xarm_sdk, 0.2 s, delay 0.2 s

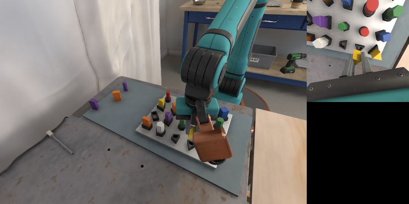R 708 23 842, -1 -1 -100, -54 84 0, 18. Camera 1021 135 1244, -57 -49 -65, -61 79 -6
arm.set_servo_cartesian([707.8, 23.0, 841.9, -180.0, -0.6, -147.4])
arm.set_gripper_position(138)

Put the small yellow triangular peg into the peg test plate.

arm.set_servo_cartesian([708.7, 30.7, 819.7, -180.1, -0.2, -143.7])
arm.set_gripper_position(1)
